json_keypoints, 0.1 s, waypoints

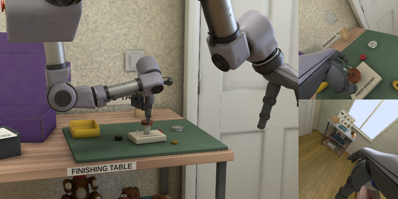R 487 -386 271, 0 0 -100, 100 0 0, 96, tips 15 -12 123, 26 105 124, 5 106 125, -16 106 122, -40 102 103. L 391 392 108, 0 2 -100, -9 -100 -2, 41, tips 15 -9 124, 24 -85 126, 5 -44 74, -11 -40 66, -27 -38 59. Base. Camera -78 -1260 524, 27 94 -20, 96 -28 0
{"right": {"points": [486.8, -386.0, 390.5, 428.8, -386.1, 270.6, 544.8, -386.0, 270.5], "thumb": [15.0, -12.0, 123.1], "index": [25.9, 105.4, 124.4], "middle": [5.0, 106.3, 125.3], "ring": [-16.1, 106.2, 121.7], "little": [-39.7, 102.0, 103.2]}, "left": {"points": [391.7, 388.7, 228.2, 388.7, 361.4, 107.5, 393.9, 421.8, 109.0], "thumb": [15.0, -8.7, 124.2], "index": [23.9, -85.0, 125.7], "middle": [5.0, -43.8, 74.0], "ring": [-11.3, -39.8, 65.6], "little": [-27.1, -37.6, 59.1]}, "base": [0.0, 0.0, 0.000]}

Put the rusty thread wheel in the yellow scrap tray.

{"right": {"points": [486.7, -386.0, 391.7, 428.7, -386.1, 271.7, 544.7, -386.0, 271.7]}, "left": {"points": [391.9, 388.7, 212.2, 389.2, 364.6, 91.6, 393.5, 418.6, 92.9], "thumb": [15.0, -12.7, 124.3], "index": [23.8, -78.5, 125.8], "middle": [5.0, -43.2, 73.4], "ring": [-11.5, -39.8, 65.4], "little": [-27.3, -37.6, 59.2]}, "base": [-0.1, 0.4, 0.000]}
